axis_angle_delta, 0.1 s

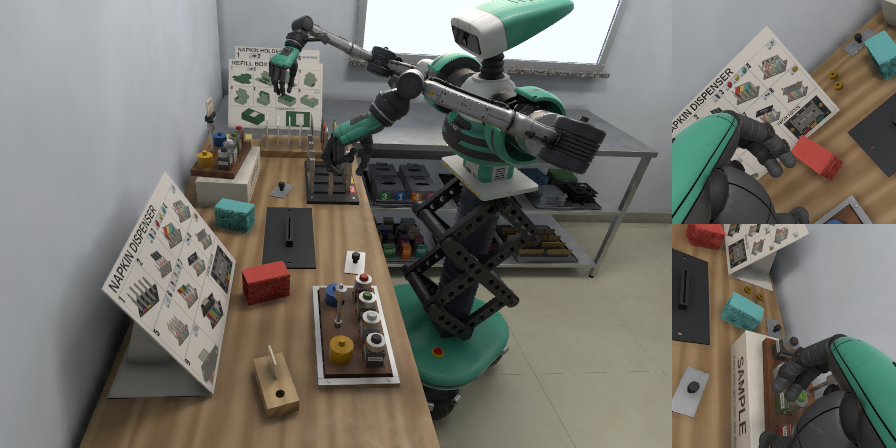R 578 -344 314, 6 4 -100, 67 74 7, 34, tips 15 22 124, 24 71 125, 6 71 126, -10 40 66, -21 39 60. L 549 306 333, 0 -1 -100, -96 29 0, 35, tips 15 -22 124, 24 -72 125, 6 -72 125, -10 -40 66, -22 -39 59. Base. Camera 826 1158 751, -25 -81 -53, -97 25 7

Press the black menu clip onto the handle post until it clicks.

right position: 0.1 0.0 0.0; thumb: 0.0 0.0 0.1; index: 0.0 0.0 0.0; middle: 0.0 0.0 0.0; ring: 0.0 0.0 0.0; little: 0.0 0.0 0.1
left position: 0.0 0.0 0.0; gripper: 3.4; thumb: 0.0 0.0 0.0; index: 0.0 0.0 0.0; middle: 0.0 0.0 0.0; ring: 0.0 0.0 0.0; little: 0.0 0.0 0.0
base: -0.3 -4.9 2.3
